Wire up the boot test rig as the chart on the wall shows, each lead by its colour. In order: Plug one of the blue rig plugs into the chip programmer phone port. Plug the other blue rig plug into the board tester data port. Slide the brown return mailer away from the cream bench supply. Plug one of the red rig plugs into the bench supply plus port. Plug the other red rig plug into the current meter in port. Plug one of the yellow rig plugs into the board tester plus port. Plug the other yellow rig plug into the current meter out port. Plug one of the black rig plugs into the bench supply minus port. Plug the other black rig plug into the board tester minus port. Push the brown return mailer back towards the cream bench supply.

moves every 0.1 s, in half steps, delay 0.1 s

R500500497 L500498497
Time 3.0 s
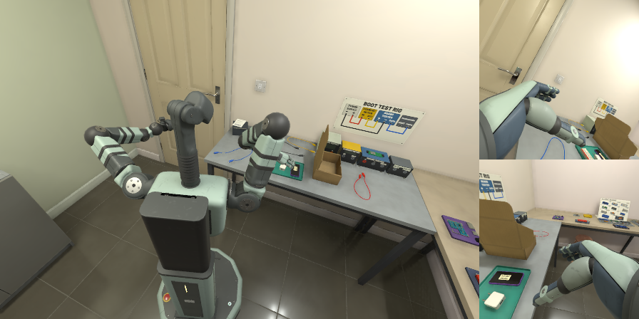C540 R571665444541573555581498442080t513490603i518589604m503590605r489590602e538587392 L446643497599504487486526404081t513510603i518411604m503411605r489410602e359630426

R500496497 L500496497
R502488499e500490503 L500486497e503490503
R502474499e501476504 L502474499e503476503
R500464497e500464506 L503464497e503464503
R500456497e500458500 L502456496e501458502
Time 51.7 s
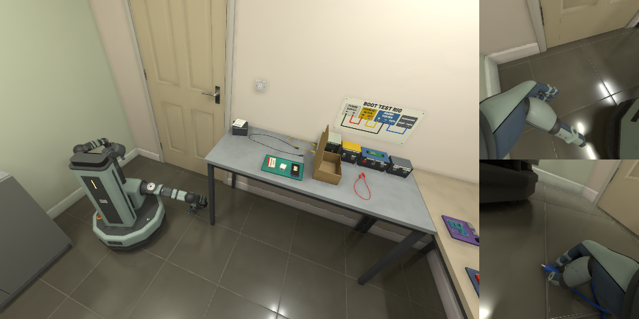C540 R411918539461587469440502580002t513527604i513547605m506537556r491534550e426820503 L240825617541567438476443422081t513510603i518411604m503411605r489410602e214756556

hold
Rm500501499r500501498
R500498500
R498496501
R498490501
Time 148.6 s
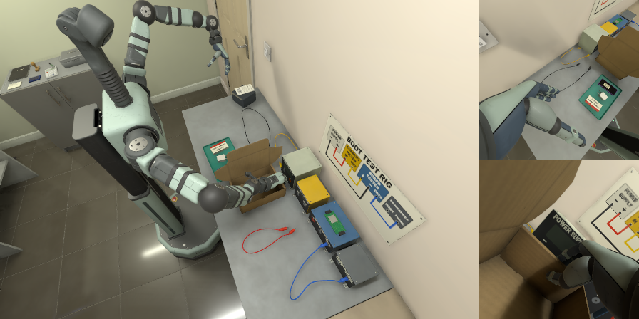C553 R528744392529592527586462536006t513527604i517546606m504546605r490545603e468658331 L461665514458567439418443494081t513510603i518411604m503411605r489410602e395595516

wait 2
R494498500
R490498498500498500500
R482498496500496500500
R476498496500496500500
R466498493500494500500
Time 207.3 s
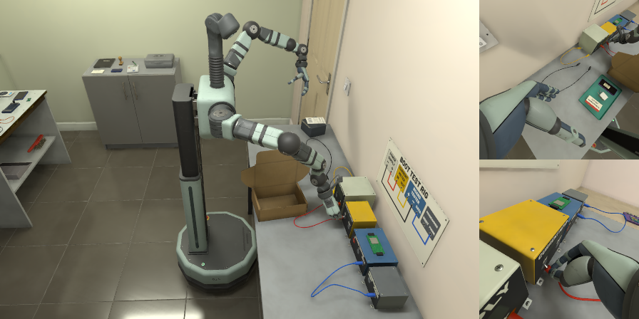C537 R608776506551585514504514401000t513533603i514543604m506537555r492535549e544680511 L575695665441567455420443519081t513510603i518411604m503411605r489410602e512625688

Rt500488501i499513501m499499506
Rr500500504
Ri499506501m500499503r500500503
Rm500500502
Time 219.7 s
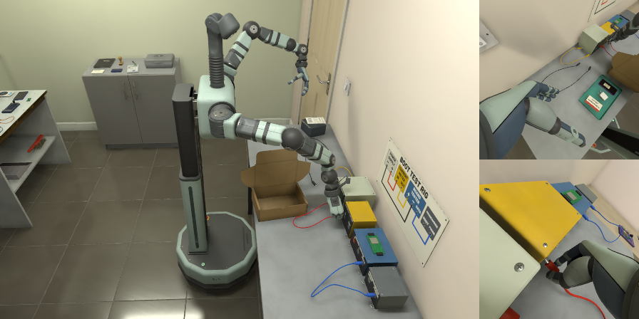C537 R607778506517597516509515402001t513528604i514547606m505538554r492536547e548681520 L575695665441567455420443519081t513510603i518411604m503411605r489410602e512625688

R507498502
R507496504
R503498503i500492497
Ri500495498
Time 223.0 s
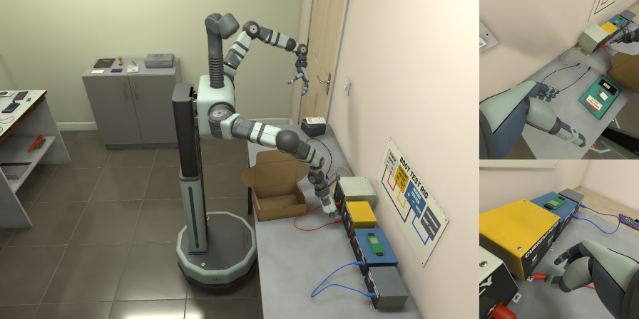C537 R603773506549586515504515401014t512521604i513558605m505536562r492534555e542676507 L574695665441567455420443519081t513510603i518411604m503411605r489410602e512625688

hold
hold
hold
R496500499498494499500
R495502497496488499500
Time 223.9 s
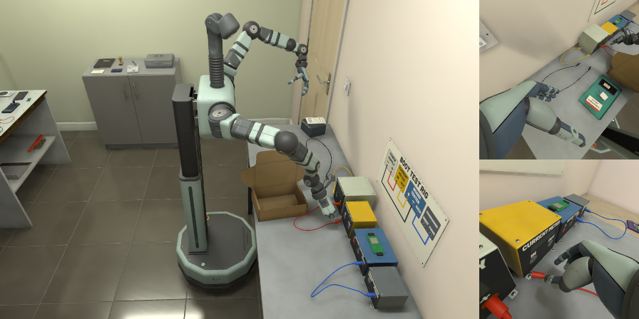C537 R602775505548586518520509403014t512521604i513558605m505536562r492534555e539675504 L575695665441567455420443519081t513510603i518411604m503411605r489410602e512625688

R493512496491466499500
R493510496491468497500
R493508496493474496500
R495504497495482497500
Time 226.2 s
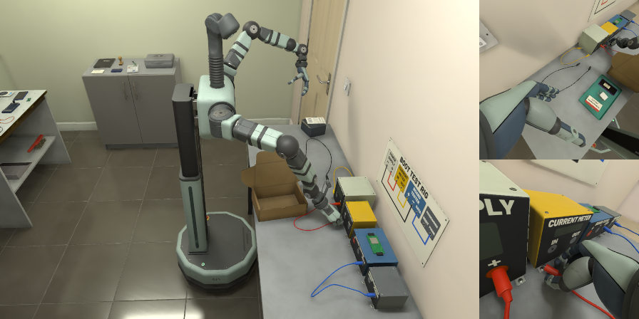C537 R608785507543587525548501412014t512521604i513558605m505536562r492534555e542682508 L575695665441567455420443519081t513510603i518411604m503411605r489410602e512625688

R498508501
R498508501
R498508501
R498498501t500503500i500498500
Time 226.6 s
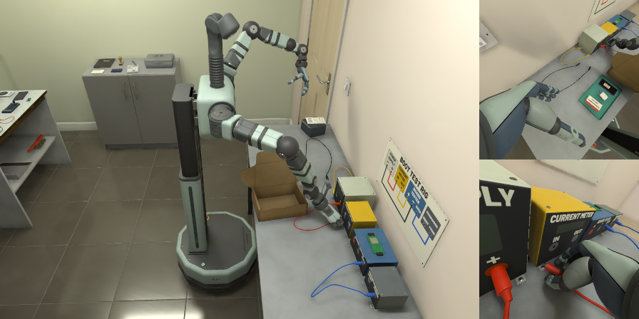C537 R608786507544587525548501412014t513521604i513558605m505536562r492534555e542684508 L574695665441567455420443519081t513510603i518411604m503411605r489410602e512625688

Rt500508499i500494499m500500498r500500498
R499498498i500493499m500500497
Ri501494499r500500497
Rt500503499m500500497
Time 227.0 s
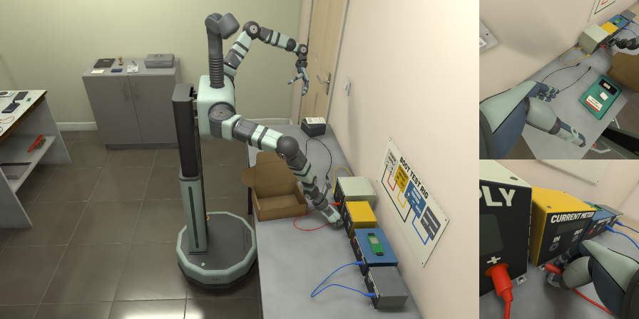C537 R608786507543587525548501412004t513527604i513552604m505536560r492534554e542683508 L575695665441567455420443519081t513510603i518411604m503411605r489410602e512625688

Rt500504499i500496499m500500497r500500498
Rt500501500i499500500r500500498
R498500501m500500498
R498502501r500501499
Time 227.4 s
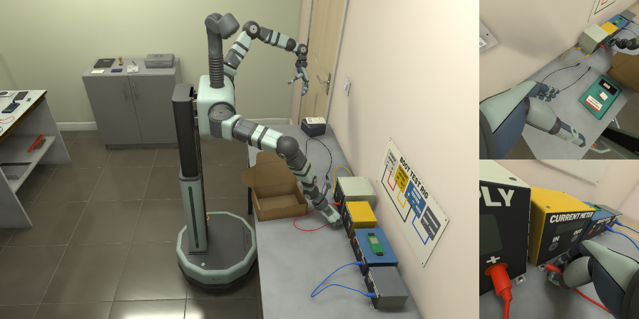C537 R608786507543587525548501412003t513528604i513551604m505536557r492534551e542683508 L574695665441567455420443519081t513510603i518411604m503411605r489410602e512625688

R498504501i500499500
Rm500500501
Rt500501500i500498500
Rt500502500i501497500
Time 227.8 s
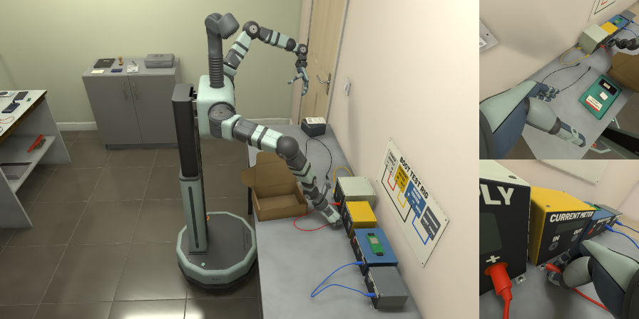C537 R608786507544587525548501412003t513528604i513552604m505536556r492535550e542684508 L574695665441567455420443519081t513510603i518411604m503411605r489410602e512625688

Rt500504499i501496499m500501499
Rt500505499i501495499r500500499
Rt500506498i501494498m500501498r500501498
Rm500500498
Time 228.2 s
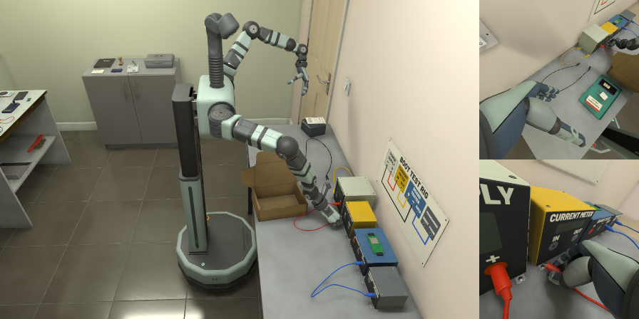C537 R608786507543587525548501412003t513529604i514551605m506537556r492535550e542684508 L574695665441567455420443519081t513510603i518411604m503411605r489410602e512625688

R498498499
R496494499m500500498r500500499
R489490499t500505499i500496499
R479478500t500502500i500499500m500500501
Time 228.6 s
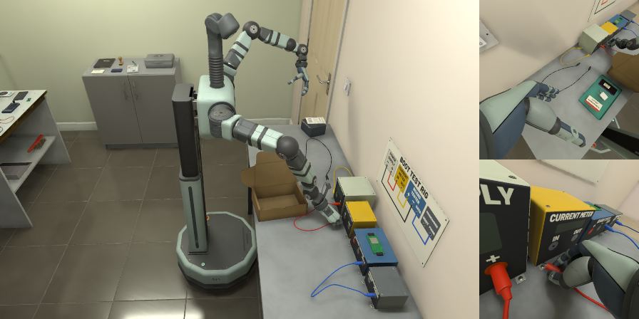C537 R607786507543587525548501412002t513529603i514550604m506537554r492536548e542683508 L575695665441567455420443519081t513510603i518411604m503411605r489410602e512625688

R472466498502502499500r500499501
R470456499502506499500m500500503r500499502
R468456497502512501500i500497499
R472460496505520503500
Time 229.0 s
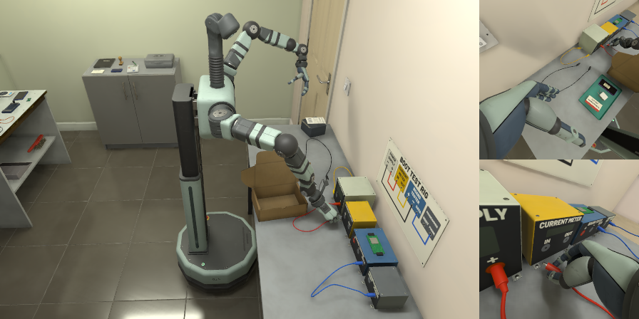C537 R602779507544586524545502411003t513528604i514551605m506537556r492535549e539675503 L574695665441567455420443519081t513510603i518411604m503411605r489410602e512625688

R476464497507526504500
R480468496509532501500
R480470498509536501500
R482476497509536503500
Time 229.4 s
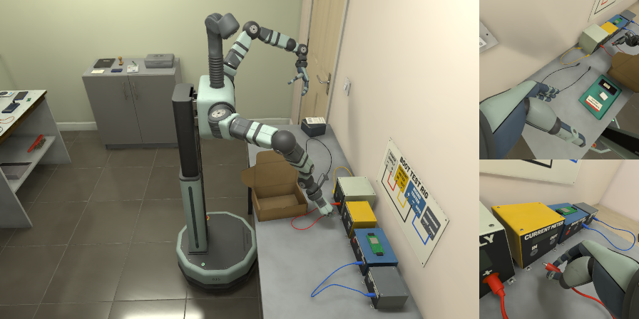C537 R597772506547586520526508404003t513528604i513551605m506537556r492535550e537672501 L575695665441567455420443519081t513510603i518411604m503411605r489410602e512625688

R487486498509532503500
R496502499507524502500
R504518501504516501500
R517530501502510501500
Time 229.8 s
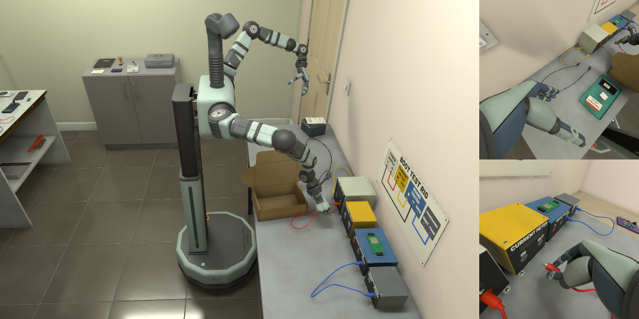C537 R596770506549586515506514401003t513528604i513551605m506537556r492535550e539673504 L574695665441567455420443519081t513510603i518411604m503411605r489410602e512625688

R525534501
R530526503
R528516502
R519506500
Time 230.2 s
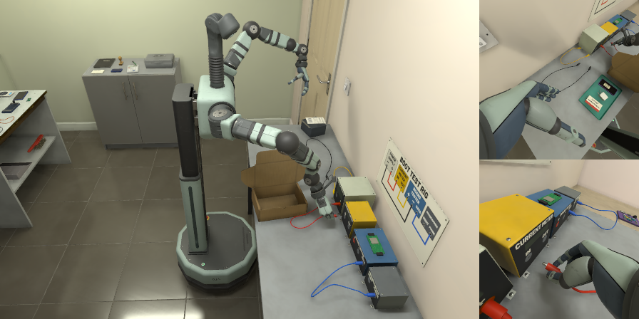C537 R602777506549586514503514401003t513528604i513551605m506537556r492535550e543679509 L575695665441567455420443519081t513510603i518411604m503411605r489410602e512625688

R509500501
hold
R500498500
hold
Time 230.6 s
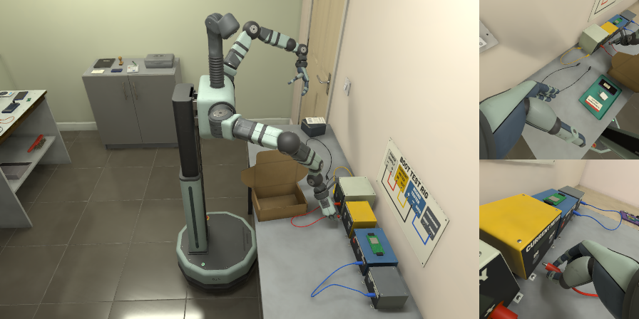C537 R604777506549586514503514401003t513528604i513551605m506537556r492535550e543679510 L575695665441567455420443519081t513510603i518411604m503411605r489410602e512625688

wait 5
Rt500505499i500496499
Rt501506499
Ri501495499m500500499
Rr500501499
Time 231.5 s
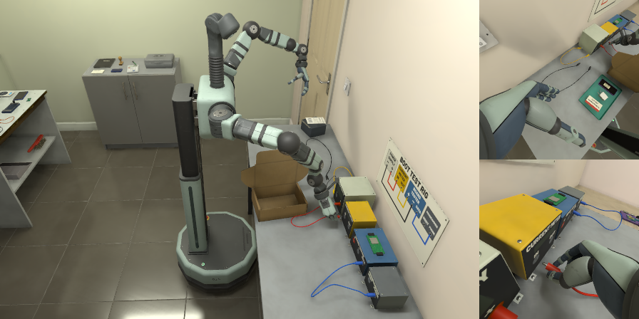C537 R604777506549586514503514401002t513529604i513551605m506537556r492535550e543679510 L575695665441567455420443519081t513510603i518411604m503411605r489410602e512625688

Ri501494498
Ri501493498m500500499
hold
hold
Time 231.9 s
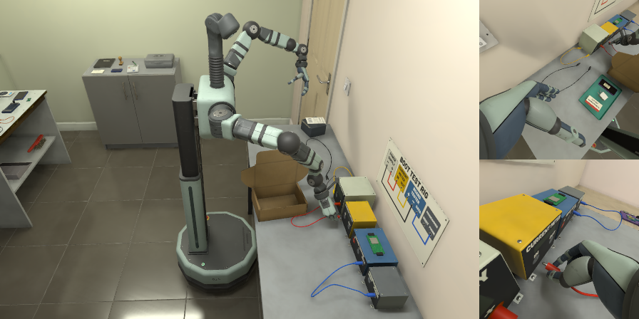C537 R604777506549586514503514401002t513529604i514550605m506537555r492536549e543679510 L575695665441567455420443519081t513510603i518411604m503411605r489410602e512625688

R500496500
R504496501499502504500
R509494501500502506500
R511496503500502506500
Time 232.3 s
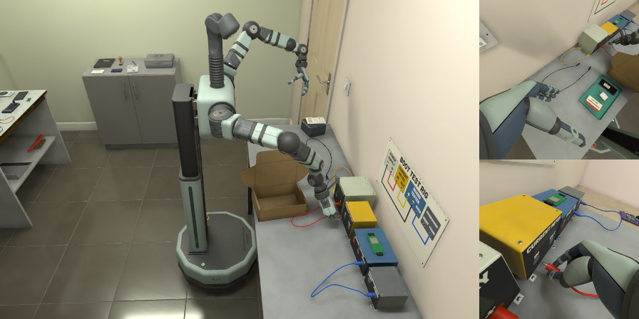C537 R605777506548587513502514401002t513529604i514550605m506537555r492536549e544679511 L574695665441567455420443519081t513510603i518411604m503411605r489410602e512625688

R511496501499502504500
R509496501499502504500
R507496502
R507498502
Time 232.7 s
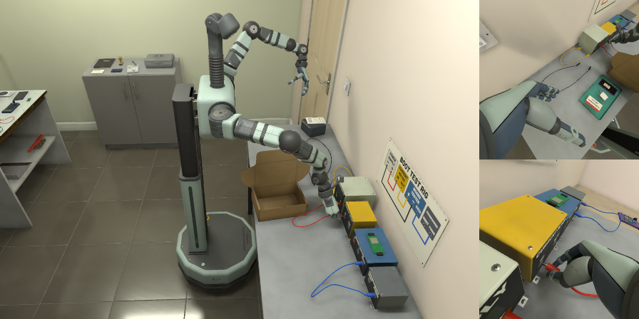C537 R607776506545589512500514401002t513529604i514550605m506537555r492536549e545680514 L575695665441567455420443519081t513510603i518411604m503411605r489410602e512625688

R507498504
R507498504t501507498
Rt502509497i501492497m500500499r500500499
Rt502510497i501491497
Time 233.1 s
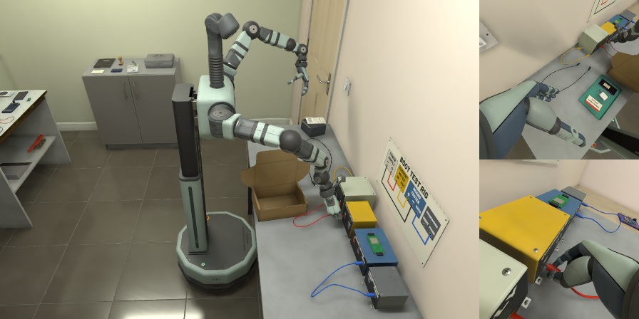C537 R609776506544589512500514401002t512529604i513550605m506537555r492536549e546680515 L574695665441567455420443519081t513510603i518411604m503411605r489410602e512625688

Rt502511496i501489496m500500498
Rt503512496i502488496r500500499
R502498501t504520492i504480492
R507498504t504525488i505475488
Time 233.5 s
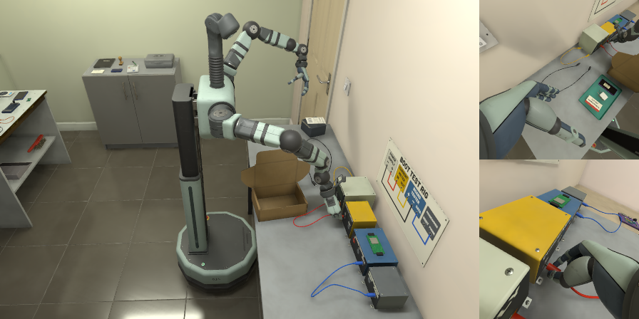C537 R609776507544589512500514401001t512530604i513550605m506537553r492536548e546680515 L575695665441567455420443519081t513510603i518411604m503411605r489410602e512625688

R511498507i505475487
R512498507t504525488i505475487
R515498508i505474487
R518498511
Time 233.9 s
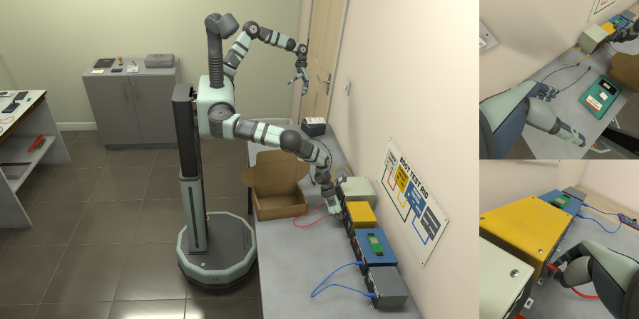C537 R610777507544589512499514401000t512531604i513550605m506537553r492536547e546681517 L574695665441567455420443519081t513510603i518411604m503411605r489410602e512625688

R518498511
hold
hold
R512500511
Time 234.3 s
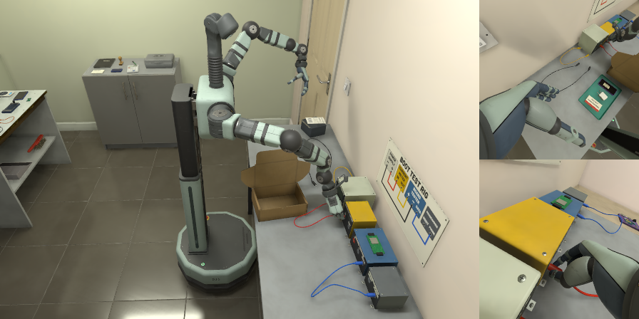C537 R611776507544589511499513401000t510532603i513551605m506537553r492536547e547682518 L574695665441568455420443519081t513510603i518411604m503411605r489410602e512626688

Rt507523490
hold
R517500514
R521500514
R501500502500500500500t505523489
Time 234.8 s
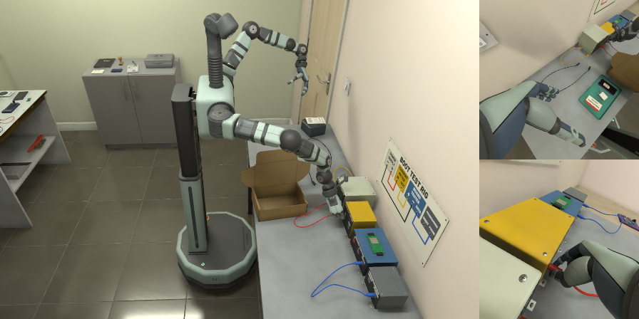C537 R611776507544589511499513401000t510533603i513552605m506537553r492536547e547682519 L574695665441568455420443519081t513510603i518411604m503411605r489410602e512626688

R497500503501498498500
hold
hold
hold
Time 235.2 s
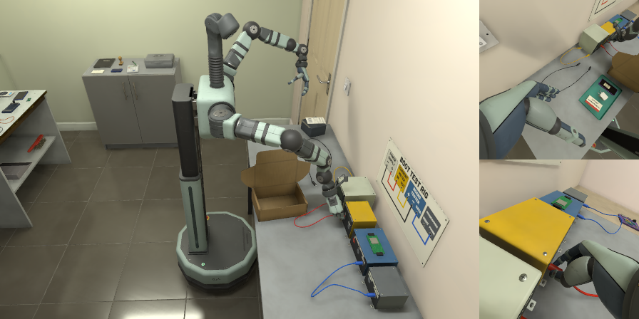C537 R611776507544589511499513401000t510533603i513552605m506537553r492536547e547681517 L575695665441567455420443519081t513510603i518411604m503411605r489410602e512626688

hold
R495500506501498498500
R490500503t505518492i504478490
Rt503514494i503481492
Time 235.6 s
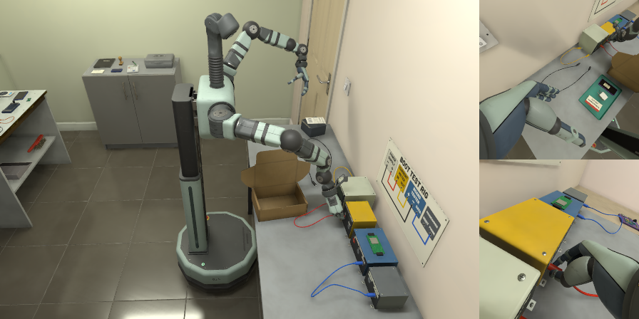C537 R611776507545589512500513401000t511533603i513552605m506537553r492536547e546681516 L575695665441567455420443519081t513510603i518411604m503411605r489410602e512625688

Rt502512495i502484494
Rt501510496i502486495
Rt501509497i502488496
R496498501500500500500t501508498i502489497
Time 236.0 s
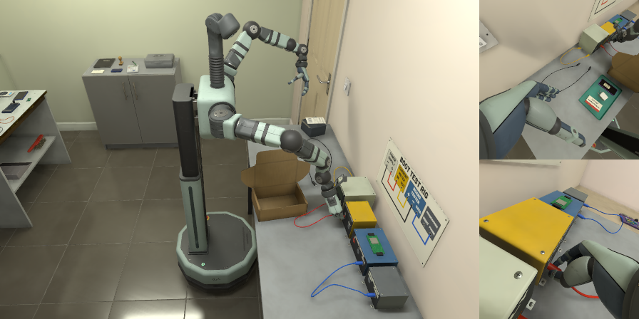C537 R610776507545588512500514401001t511531604i513552606m506537553r492536547e546681516 L575695665441567455420443519081t513510603i518411604m503411605r489410602e512625688

hold
R496498501
hold
R498498501
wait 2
Rt500508497
hold
Rt500504499i501495499
Rt501500500i500501500
Rt500499500
hold
Rt500499500i500500499
Rt500498500i500501500
Rt500494500i499505499m500500501r500500501
